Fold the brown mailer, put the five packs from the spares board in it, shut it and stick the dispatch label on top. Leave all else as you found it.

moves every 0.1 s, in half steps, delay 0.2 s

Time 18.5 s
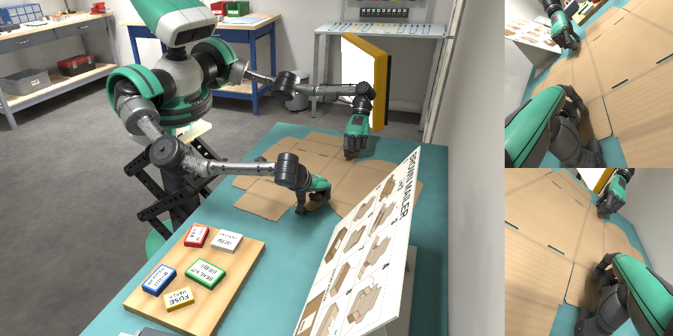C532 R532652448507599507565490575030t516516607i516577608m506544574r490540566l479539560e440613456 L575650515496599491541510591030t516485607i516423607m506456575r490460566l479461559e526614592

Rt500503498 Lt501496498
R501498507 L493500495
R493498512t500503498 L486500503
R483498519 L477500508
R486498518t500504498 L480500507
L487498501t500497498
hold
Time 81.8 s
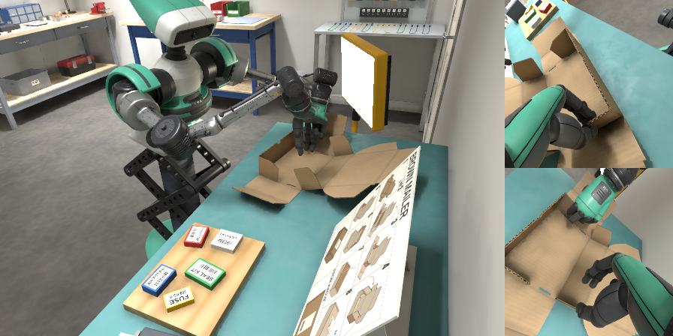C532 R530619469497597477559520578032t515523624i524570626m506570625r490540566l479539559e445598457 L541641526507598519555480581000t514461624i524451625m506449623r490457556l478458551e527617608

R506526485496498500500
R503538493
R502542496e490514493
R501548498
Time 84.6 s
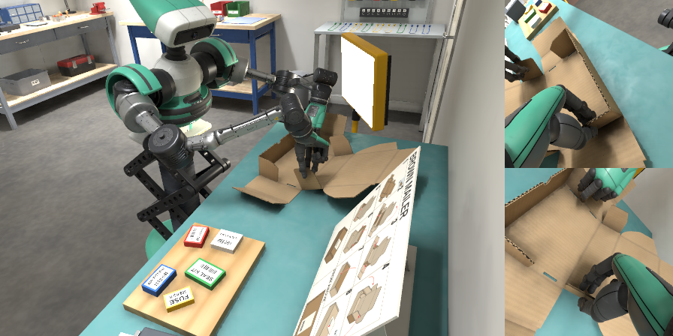C532 R531634464499597475558521579008t515533624i524554626m506558625r490540566l479539559e441605455 L541641526507598519555480581000t514461624i524451625m506449623r490457556l478458551e527617608

Rt500504500m500495500
Rt500504499i499497499m500499499
Rt501511496i498494497m500497497r500500498l500500498
Rt502518492i497490495m500494495r500500497l501500497
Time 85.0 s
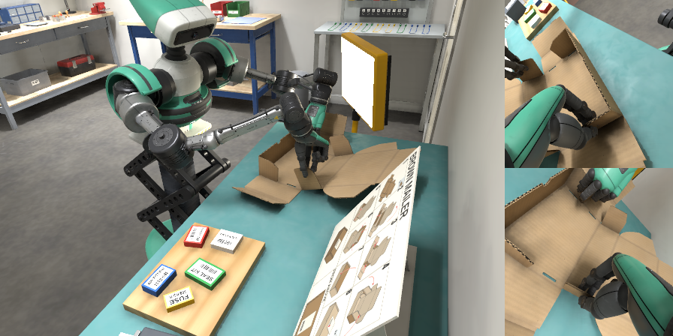C532 R531634464499597475558521579002t515536625i525552626m506552626r490540566l479539559e441605455 L541641526507598519555480581000t514461624i524451625m506449623r490457556l478458551e527617608

R500502500501500498500t502518492m500493496
R485500509497500488500t501518493i496489496m499493497r500500497l501501497
R467500521491498475500i496489496r500500497
R458504528488496467500l500500498
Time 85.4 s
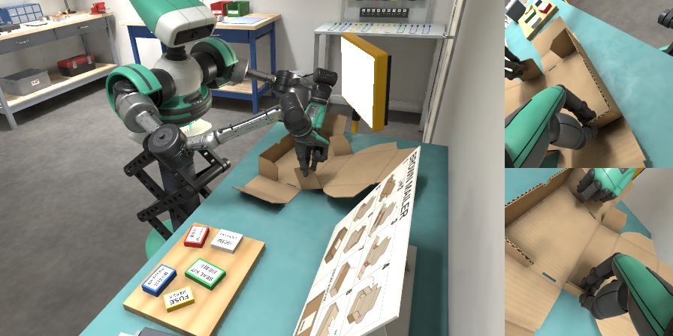C532 R531634465502597474559520578000t516538623i524551625m507552624r490540563l479539556e439606454 L541641526507598519555480581000t514461624i524451625m506449623r490457556l478458551e527617608

R460508527488494462500r500500497l500500498
R467514523490494461500 L502524505
R470520520492492462500t502518493m500495498r500501497l500501498
R471526516492490462500e409522485
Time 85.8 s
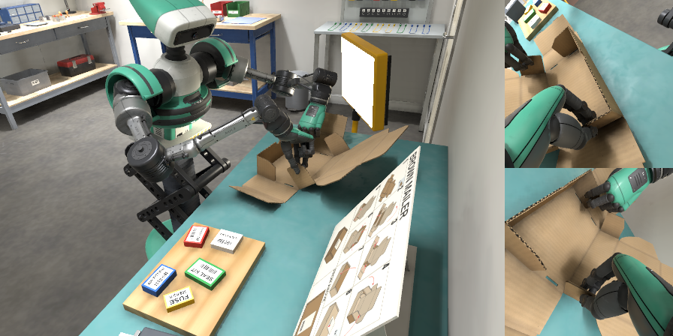C532 R523634470528590467561510579000t515538624i523551626m506551624r491540559l479540553e422613447 L541641526507598519555480581000t514461624i524451625m506449624r490457556l478458551e527617608

R474530515492488462500
R475536513491488464500r499501499l500501499
R477538512491488464500
R483538508487488464500
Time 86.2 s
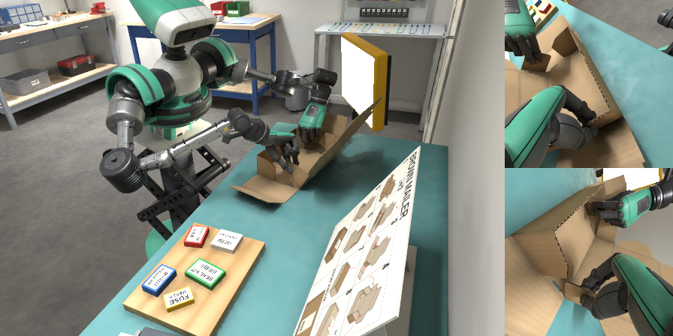C532 R519637473551579465557500582000t514538623i523551626m506551624r491541557l479541552e404617445 L541641526508598519555480581000t514461624i524451625m506449624r490457556l478458551e527617608

R490536504484490467500i497488495r500501499
R495528502483494473500
R500522500487498479500
R505516498492500488500t504516494
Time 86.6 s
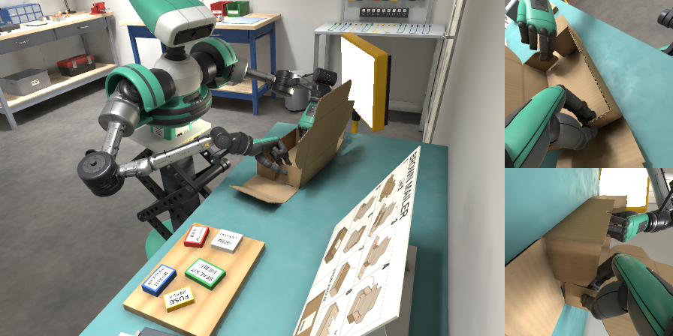C532 R516640475572558462550494587000t514539623i522551626m506551624r490542556l478541551e391619446 L541641526508598519555480581000t513461624i524451625m506449624r490457556l478458551e527617608

L503526503
hold
hold
R508514492t505526489i497483492m499489494
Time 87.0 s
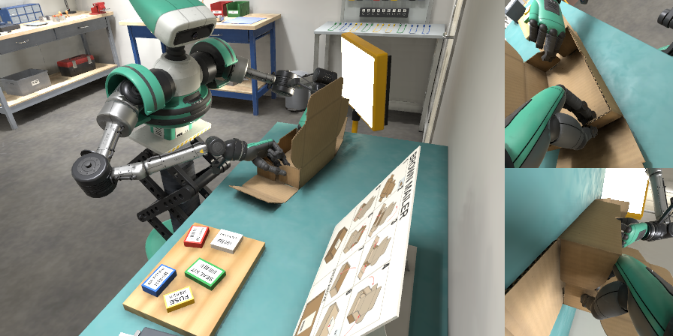C532 R516641476576552461549494587000t514539623i522551626m506551625r490543556l478541551e389620447 L541641526508598519555480581000t514461624i524451625m506449624r490457556l478458551e527617608

R508520492t508538478i494476487m499483489
R508524492t508539477i494475486m499482489
R508528492i494474485m499482488
R508528491i492475486m499482489
R508530491t507539476i493476488m498481488
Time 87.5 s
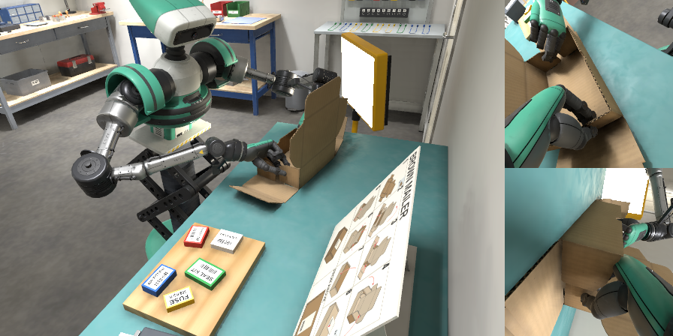C532 R515641476576551461549494587000t515540623i524551626m506551624r490543556l478541551e389620447 L541641526508598519555480581000t513461624i524451625m506449624r490457556l478458551e526617608

R508532491
hold
hold
R509532489 L504512500502500501500t504474488i496512494m499510494
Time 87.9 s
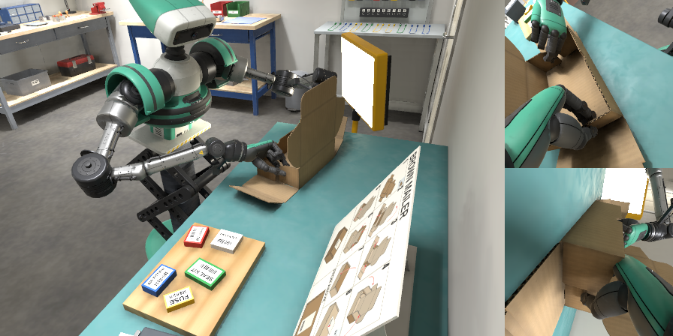C532 R515642476576552461549493587000t514540623i524552626m506551624r490543556l478541551e389620447 L541641526508598519555480581000t513461624i524451625m506449624r490457556l478458551e526617608

R509534489 L503518503t500497499i500501499m500501499
L503518503502502501500t500501500i500499500m500499500
L503514503t500501500i500498500m500498500
L504506500t501501500i500498500m500497501
L505494498t501501500i500498500m500497500
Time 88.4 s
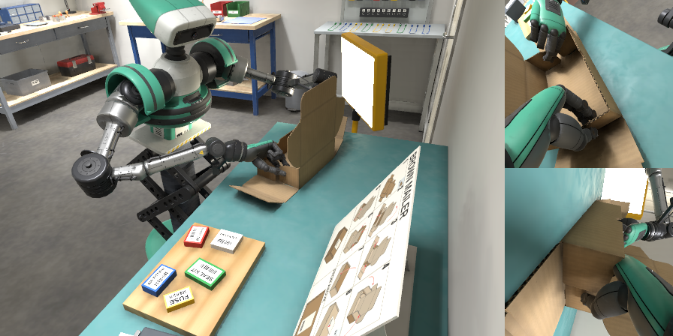C532 R515642476576552461549493587000t514540623i524552626m506551624r490543556l478541551e389620447 L540642527507598520555480581000t513464624i525449625m506448623r490457556l478458551e526617608

L509454499494504500500t501507500i500489500m500492501r500501502l500501501
L514412502487508501500t501511500i499482500m500486501r500502506l501502506
L520390504477506508500t501512500i500483500m500485501r500501504l500501504
L526394506474502515500i499490500r500503504l500501503
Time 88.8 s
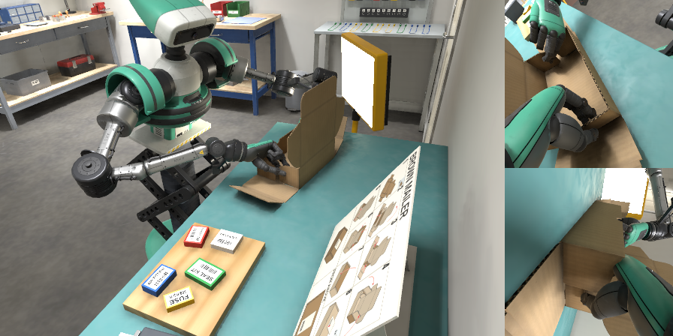C532 R515642476576552461549493587000t514540623i524551626m506551624r490543556l478541551e389620447 L541633528508598515557483580016t514470624i525438625m506439624r490458558l479459553e527615608

L539406521471498522500i499497500r500502504l500500502
L550420536468498524500t500501500
L561436556468496525500l500500502
L565450567468496525500r500500502l500500502
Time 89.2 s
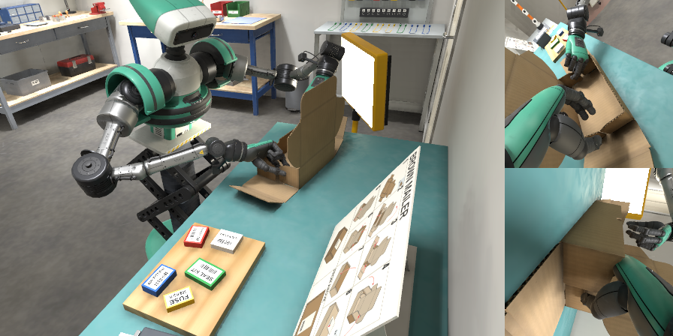C532 R515642476576552461549493587000t514540623i524551626m506551624r490543556l478541551e389620447 L547613531496600495558506581034t515478624i524429625m506429625r490461564l478460557e529610610

L556466558474498520500
L538480538484500513500r500499501e500492522
L520492515492500508500l501500501
hold
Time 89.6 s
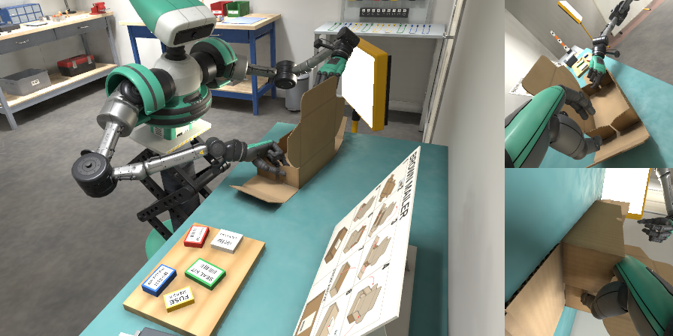C532 R515642476576552461549493587000t514540623i524551626m506551624r490543556l478541551e389620447 L556605542484596476555529578034t515478624i524429625m506429625r490460566l478460558e528610616

L506504496l500501501
hold
hold
hold
hold
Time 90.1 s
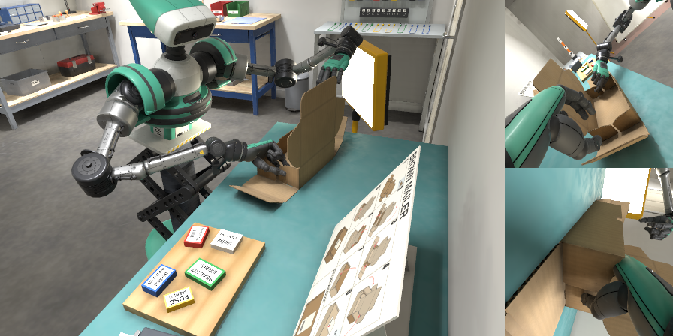C532 R515642476576552461549493587000t514540623i524551626m506551624r490543556l478541551e389620447 L556604543482595475554531578034t515478624i524429625m506429625r490460566l478461560e528609617

L506506496l501500500
L507506494
hold
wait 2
Lt505498500i500496501m500499501
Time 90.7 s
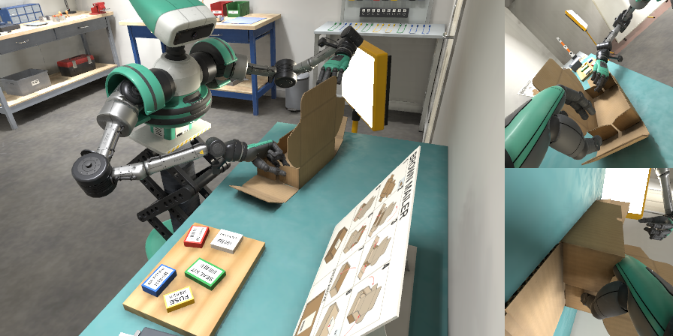C532 R515642476576552461549493587000t514540623i524551626m506551624r490543556l478541551e389620447 L557604543482595475554531578034t515478624i524429625m506429625r490460566l479461560e528609617

Lt529484497i502476500m500488503r500501507l500500501
Lt548464485i503454491m500457501r498493532l499500514
Lt546446468i502445480m499438490r494453553l493479540
Lt519439457i501455474m498442480r490408533l481436537
Lt492450462m498461477r493409500l481423512
